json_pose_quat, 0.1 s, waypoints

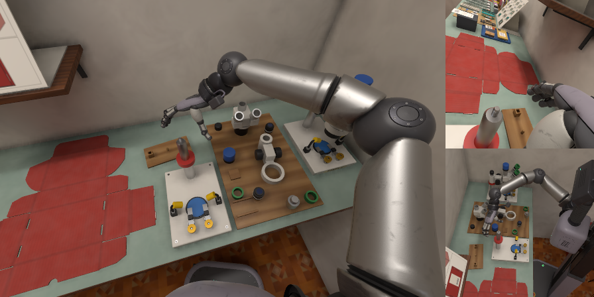R 441 131 209, -41 11 -90, 25 97 1, 81, tips 13 -26 94, 17 104 95, 3 105 96, -10 105 93. Base. Camera 125 6 588, 59 5 -81, 8 -100 0
{"arm": {"position": [0.441, 0.131, 0.209], "rotation": [0.217, -0.123, -0.968, -0.031], "gripper": 0.081, "thumb": [0.013, -0.026, 0.094], "index": [0.017, 0.104, 0.095], "middle": [0.003, 0.105, 0.096], "ring": [-0.010, 0.105, 0.093]}, "base": [0.000, 0.000, 0.000]}

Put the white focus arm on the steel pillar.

{"arm": {"position": [0.426, 0.109, 0.260], "rotation": [0.159, -0.200, -0.966, -0.040], "thumb": [0.013, -0.027, 0.093], "index": [0.018, 0.103, 0.096], "middle": [0.003, 0.102, 0.098], "ring": [-0.010, 0.102, 0.095]}}
